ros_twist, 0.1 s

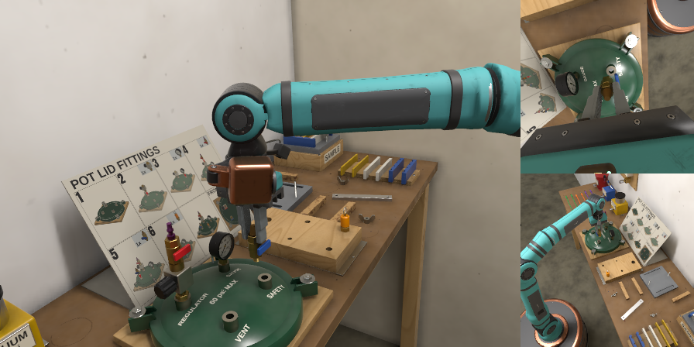R 452 506 1051, 0 -1 -100, -92 -39 0, 21. Camera -115 829 1429, 79 -48 -37, -55 -83 -8

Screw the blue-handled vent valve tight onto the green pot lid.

twist: {linear: {x: -0.126, y: 0.202, z: 0.001}, angular: {x: 0.00, y: 0.00, z: 0.00}}
gripper: {position: 0.000}
